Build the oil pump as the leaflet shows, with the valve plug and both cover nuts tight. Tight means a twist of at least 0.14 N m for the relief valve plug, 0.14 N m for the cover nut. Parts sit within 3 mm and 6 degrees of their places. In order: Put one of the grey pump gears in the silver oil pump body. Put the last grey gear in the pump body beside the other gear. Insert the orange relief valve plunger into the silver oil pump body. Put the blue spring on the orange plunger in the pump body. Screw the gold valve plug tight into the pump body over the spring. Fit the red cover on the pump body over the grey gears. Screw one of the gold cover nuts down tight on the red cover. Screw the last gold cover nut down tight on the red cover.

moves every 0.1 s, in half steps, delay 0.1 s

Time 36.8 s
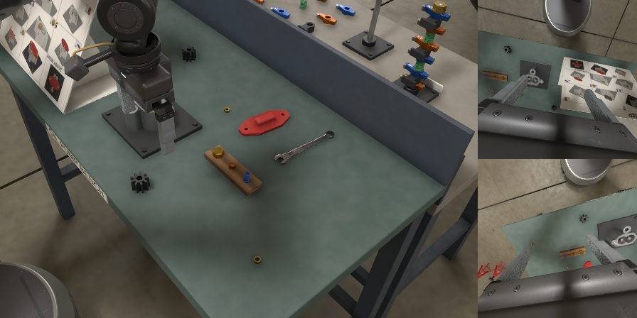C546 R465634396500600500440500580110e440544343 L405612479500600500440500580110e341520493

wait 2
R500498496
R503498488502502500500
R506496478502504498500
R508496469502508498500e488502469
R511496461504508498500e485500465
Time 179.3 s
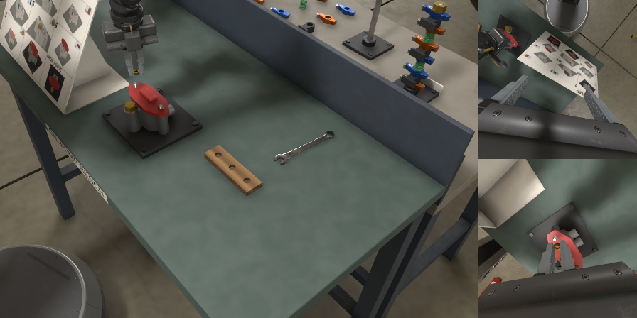C546 R443672488500600500593499536012e479568452 L391593525500600500415500552110e327500514

R494496500498492502500
hold
hold
hold
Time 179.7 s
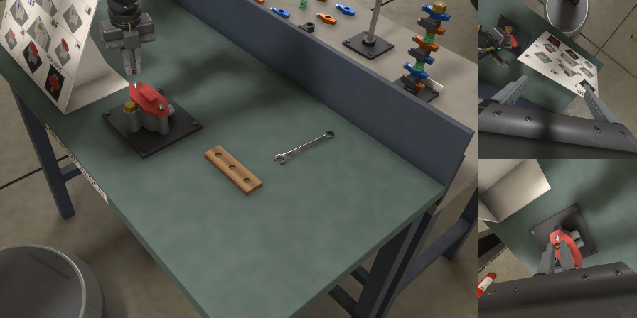C546 R443671487500600499592501539012e479568452 L391593525500600500415500552110e327500514

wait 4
R500512500
R500524502
R500530500
R500526502502500498500
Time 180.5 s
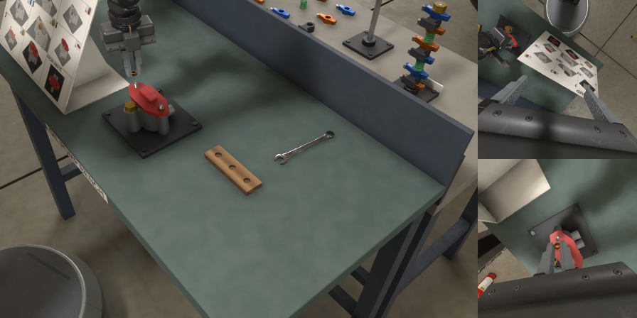C546 R443674488500600499592501539012e479571453 L391593525500600500415500552110e326500514

R500520500
R500516500
R500510500
R498508500
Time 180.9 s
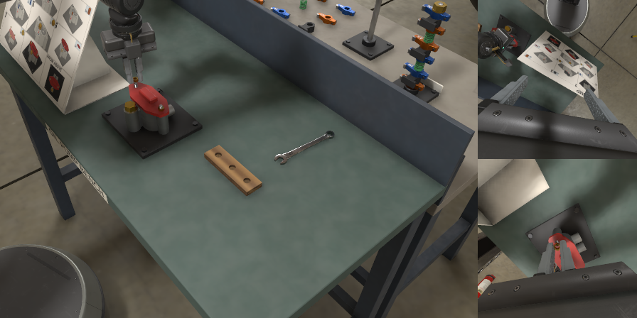C546 R443678488500600500592500539012e479573454 L391593525500600500415500552110e327500514

R500508500e502518496
R500510500e504526494
R500510500
R500510500
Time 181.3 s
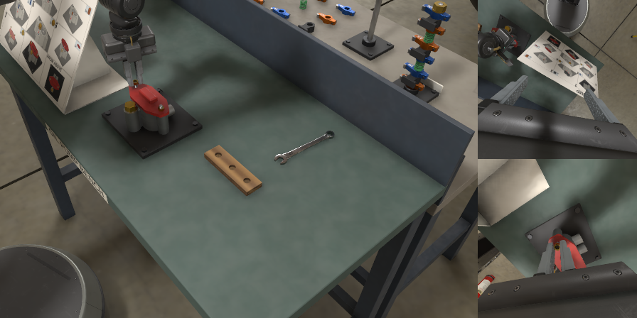C546 R443680488500600500592500539012e479577453 L391593525500600500415500552110e326501514

hold
hold
hold
hold
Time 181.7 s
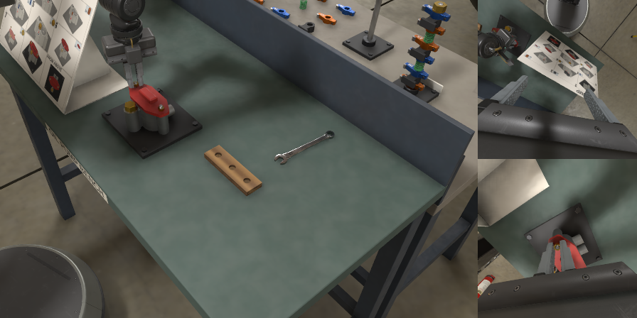C546 R443680488500600500592500539012e479577453 L391592525500600500415500552110e326501514

R500502500500546500500
R500502500500590500500
R500502500500620500500e502510496
R502502500500624500500
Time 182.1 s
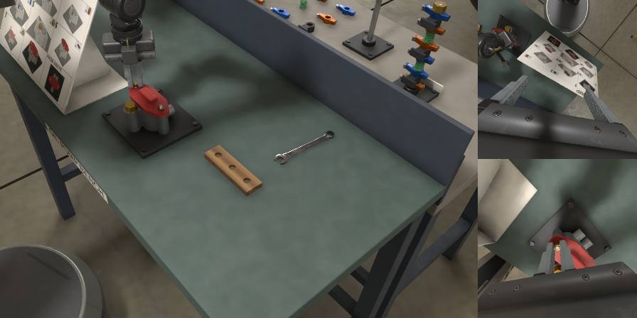C546 R443680488500600500600500494012e480579452 L391593525500600500415500552110e326501514

R502502500500626500500
R502502500500626500500
R502502500500628500500
R502502500500628500500e502510494
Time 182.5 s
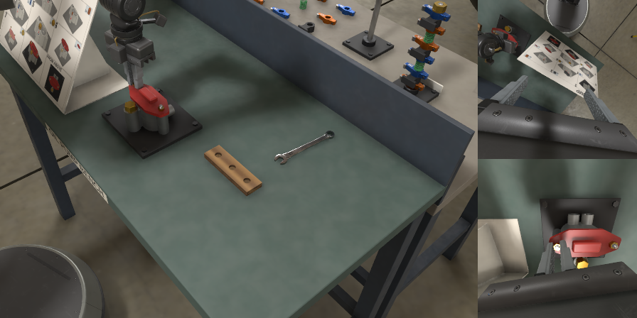C546 R443680487500600500564500423012e480581451 L391593525500600500415500552110e326501514

R502500498500626500500
R500500498500626500500
R500500498500626500500
R500500498500626500500e502508494
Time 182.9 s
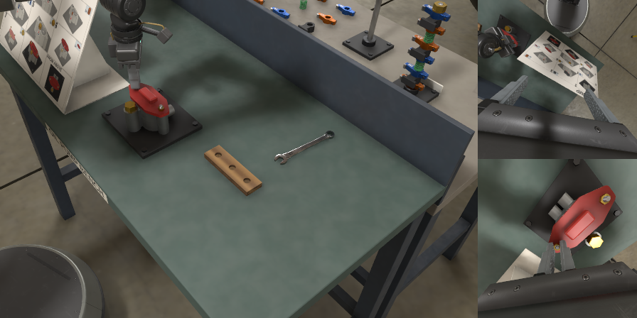C546 R443680487500600500486500401012e481584449 L391593525500600500415500552110e326501514

R500500498500624500500
R500500498500624500500
R500500498500626500500
R500500498500626500500e498508500
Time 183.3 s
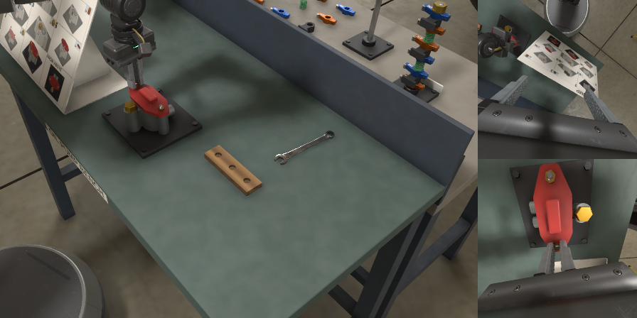C546 R443680487500600500418500443012e481586448 L391593525500600500415500552110e326501514

R498500498500624500500
R498500498500624500500
R498500498500626500500
R498500498500618500500e500508498
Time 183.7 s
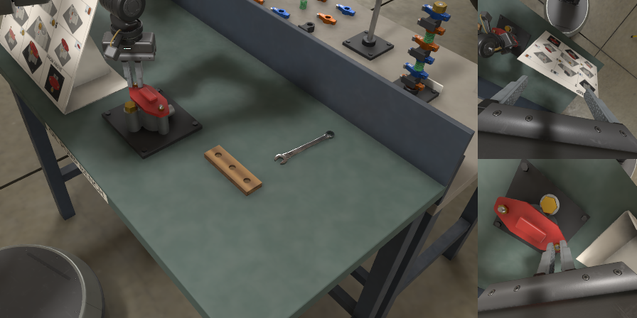C546 R443681487500600500401500511012e481587448 L391593525500600500415500552110e326501514

R498500498500580500500
hold
hold
R498500498500500500500
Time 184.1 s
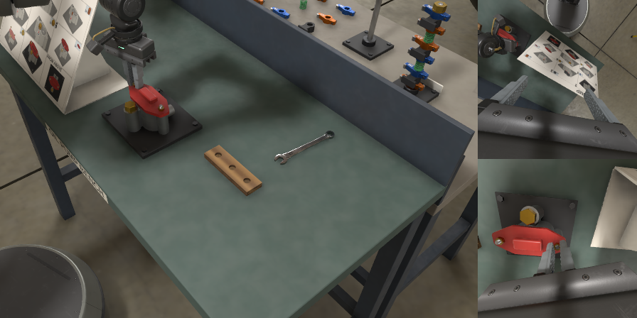C546 R443681487500600500416500554012e481588448 L391593525500600500415500552110e326501514

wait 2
R498500498500498500510
R498500498500498500509
hold
R500498500
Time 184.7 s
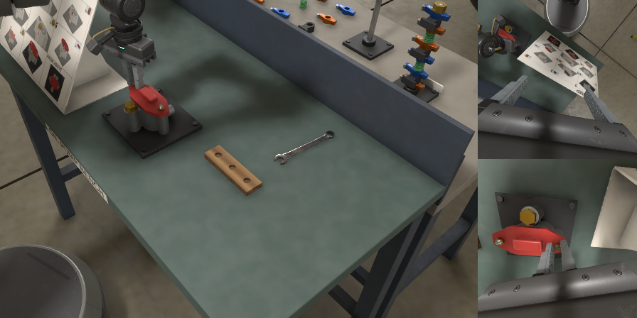C546 R443681487500600500416500554022e481588447 L391593525500600500415500552110e326501514

R500498502500474500500
R500498502500430500500
R500500500500392500500
R500500500500376500500e500488504
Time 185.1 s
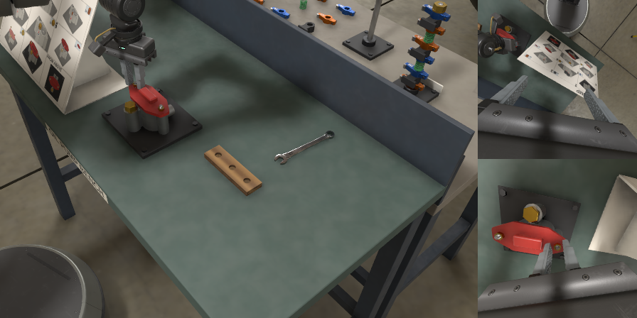C546 R443680487500600500404500529022e481588448 L391593525500600500415500552110e326501514

R500500500500374500500
R498500502500372500500
R498500500500372500500e497486508
R500500500500372500500
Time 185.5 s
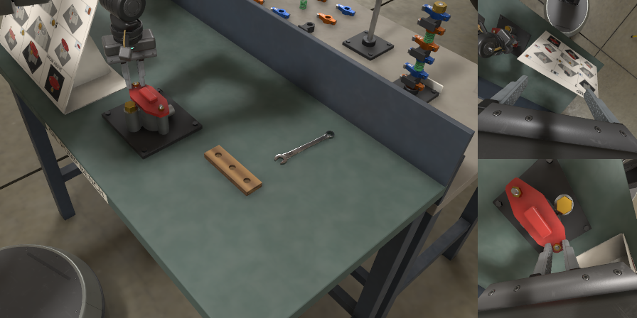C546 R442681487500600500414500449021e481586449 L391593525500600500415500552110e326501514

R500498500500374498500
R500500500500374498500
R500500500500372500500e498490506
R500500500500372500500
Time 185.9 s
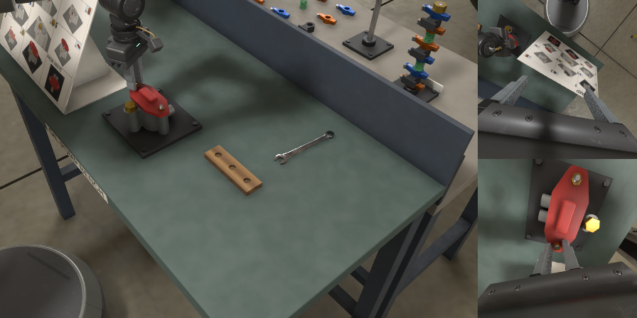C546 R443681487500600500481500402021e481583450 L391593525500600500415500552110e326501514

R500498500500374500500
R500500500500374500500e500486504
R500500500500374500500
R500500500500374500500
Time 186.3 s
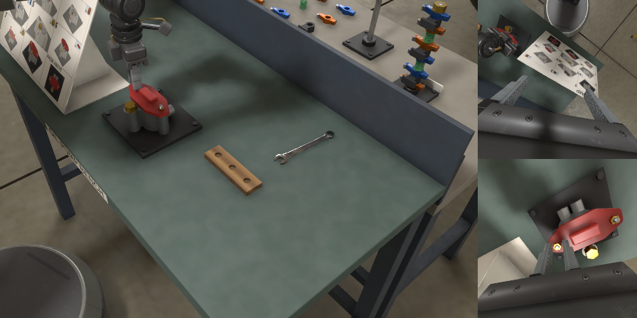C546 R443680487500600500552500414021e481582450 L391593525500600500415500552110e326501514

R500498500500372500500e497486508 Le500498500
R500500500500372500500
R500500500500374500500
R498500500500374500500e497486508
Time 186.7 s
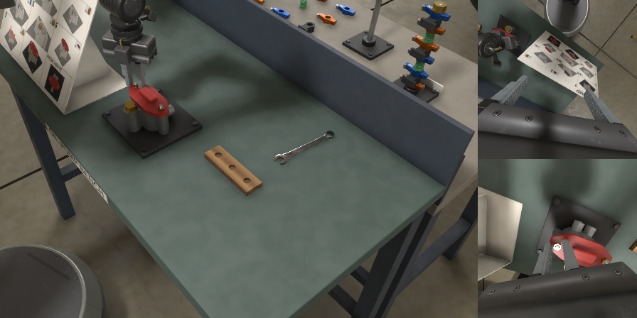C546 R443681487500600500600500491021e480579452 L391593525500600500415500552110e326501514

R500498500500398500500
R500498500500442500500
hold
hold
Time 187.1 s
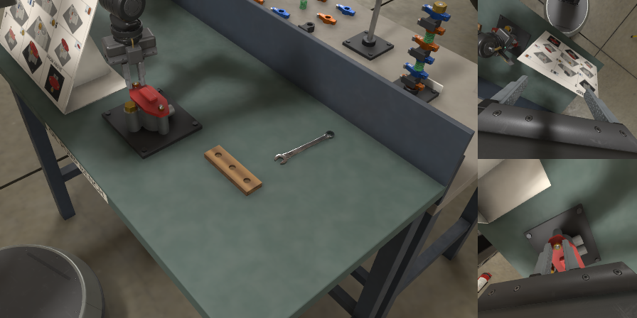C546 R443680487500600500589500545021e480577453 L391593525500600500415500552110e326501514

hold
R500500500500500500479
hold
hold
hold
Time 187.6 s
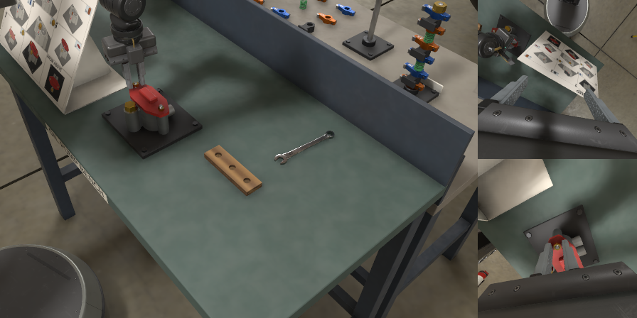C546 R443680487500600500589500547013e480577453 L391593525500600500415500552110e326501514

hold
hold
R500500500500526500500
R500500500500570500500
R500502500500608500500
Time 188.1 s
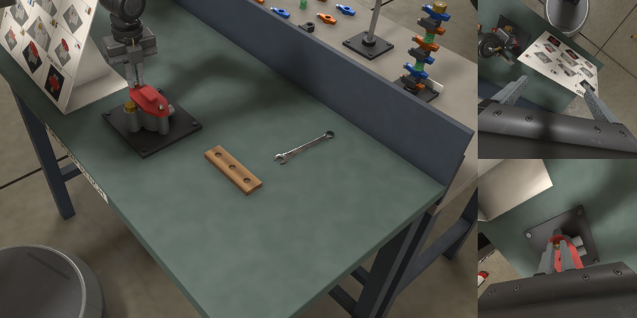C546 R443680487500600500590500543012e480577453 L391593525500600500415500552110e326501514

R500502500500624500500e502508496
R502502500500628500500
R502502500500628500500
R502502500500626500500
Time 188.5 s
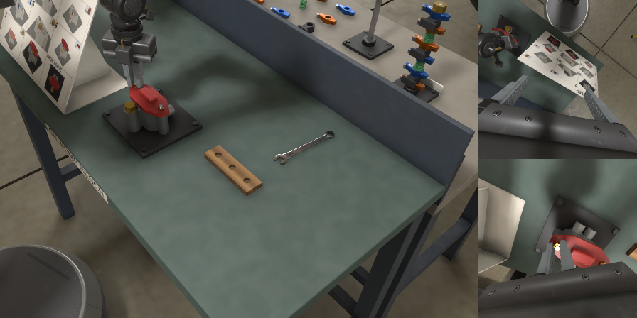C546 R443680487500600500595500469012e480579452 L391592525500600500415500552110e326500514

R502500500500626500500
R502500500500628500500e502512494
R502500498500626500500
R502500498500628500500
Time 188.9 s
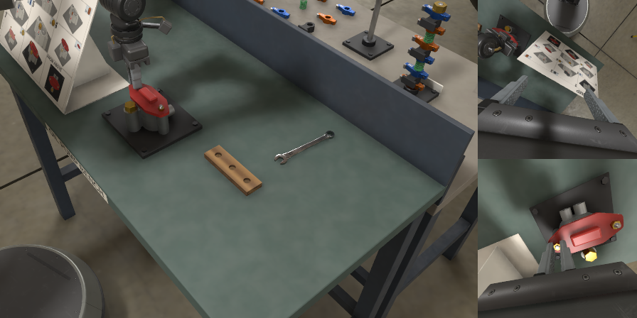C546 R443680487500600500541500409012e481582450 L391593525500600500415500552110e326501514

R500500498500628500500e500512496
R500502498500628500500
R500502498500628500500
R500502498500628500500e500508498
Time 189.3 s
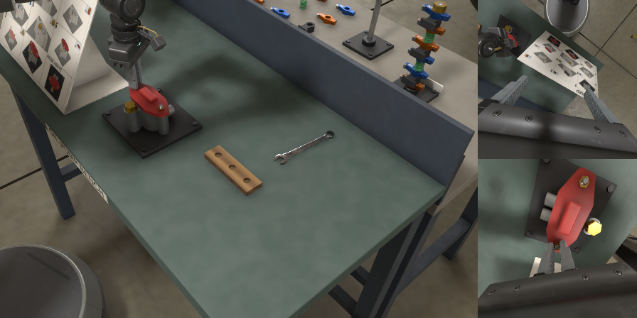C546 R443680487500600500460500408012e481584449 L391593525500600500415500552110e326501514

R500502498500626500500
R500502498500628500500
R498502498500628500500
R498502498500628500500e500508498
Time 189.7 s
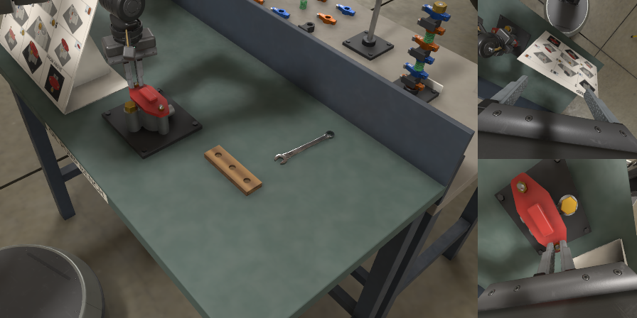C546 R443681487500600500405500469012e481586448 L391593525500600500415500552110e326501514

R498500498500626500500
R498500498500602500500
R498500498500558500500
hold
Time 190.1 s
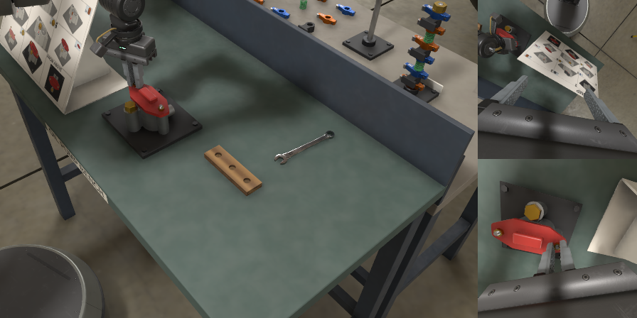C546 R443681487500600500414500551012e481588448 L391593525500600500415500552110e326501514

hold
R498500498500500500500
hold
hold
R498500498500498500510
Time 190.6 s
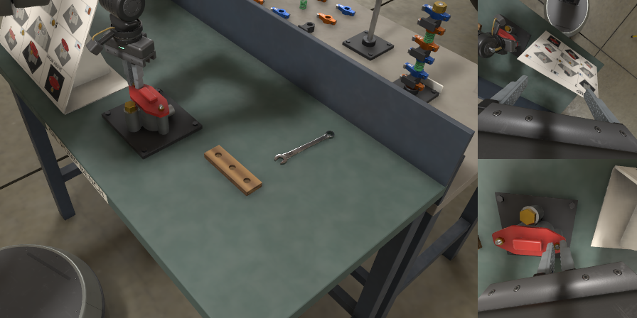C546 R443681487500600500416500554012e481588448 L391593525500600500415500552110e326501514

R498500498500498500509
hold
hold
R500500500500492500500
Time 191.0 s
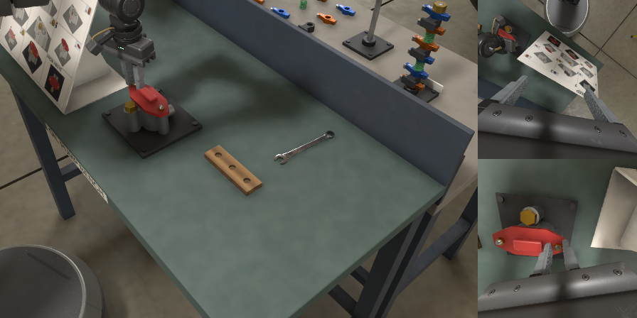C546 R442681487500600500416500554021e481588448 L391593525500600500415500552110e326501514

R500500500500454500500
R500500500500410500500
R500500500500380500500e500488504
R500500500500374500500
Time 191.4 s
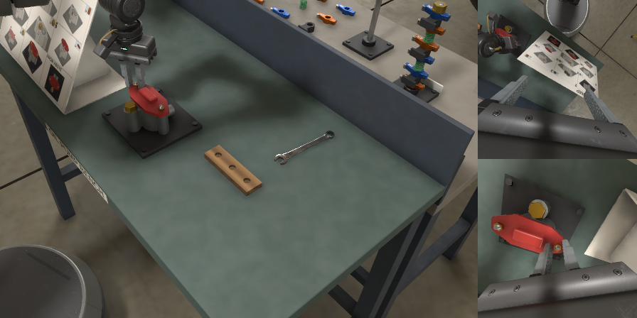C546 R443681487500600500402500519021e481588448 L391593525500600500415500552110e326501514

R500498502500372500500
R500500500500372500500
R500500500500372500500e497484508
R500500500500372500500
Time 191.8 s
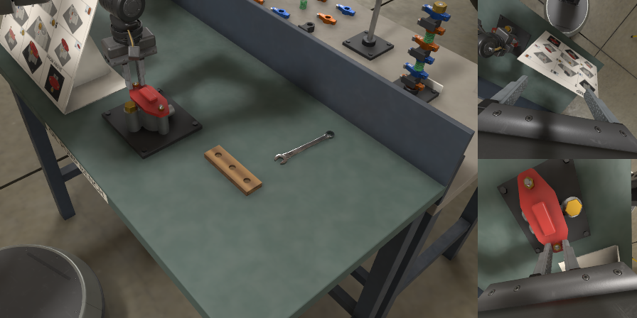C546 R443681487500600500427500432021e481586448 L391593525500600500415500552110e326501514

R500498502500374500500
R498500500500374500500
R500500500500374500500
R500500500500372498500e497488508
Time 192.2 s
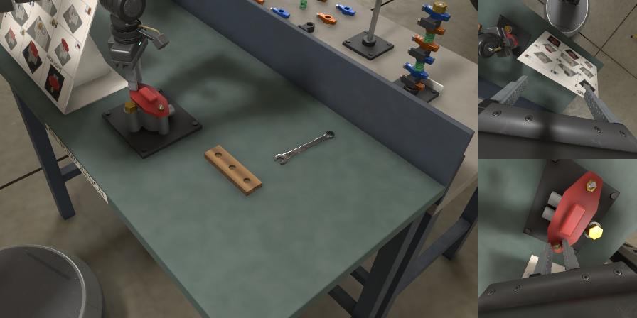C546 R443681487500600500502500400021e481584449 L391593525500600500415500552110e326501514

R500500500500372498500
R500498500500374500500e495484510
R500500500500374500500
R500498500500374500500
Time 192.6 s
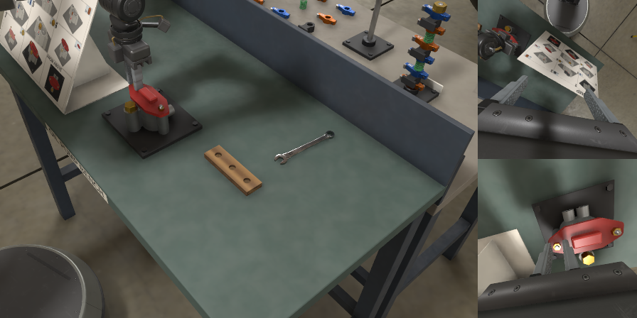C546 R443681487500600500568500427021e480582451 L391593525500600500415500552110e326501514

R500500500500372500500e495486508
R500500500500372500500
R500500500500374500500
R498498500500382500500
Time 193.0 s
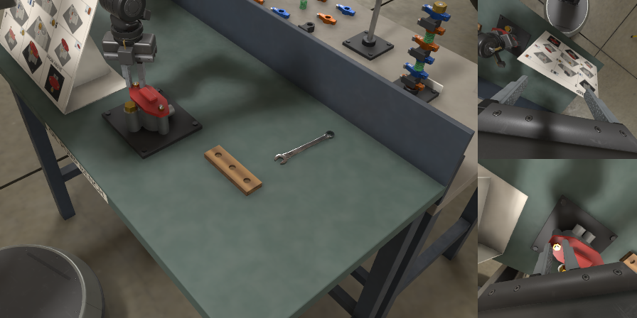C546 R443681487500600500599500512021e480579452 L391593525500600500415500552110e326501514

R498500500500418500500
R500500500500462500500
R500500500
hold
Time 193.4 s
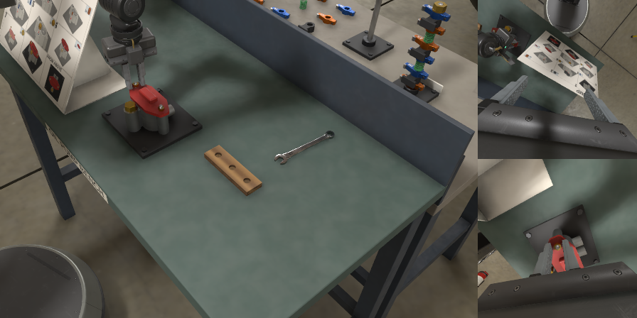C546 R443681487500600500589500546021e480578452 L391593525500600500415500552110e326501514

hold
R500500500500500500479
hold
hold
hold
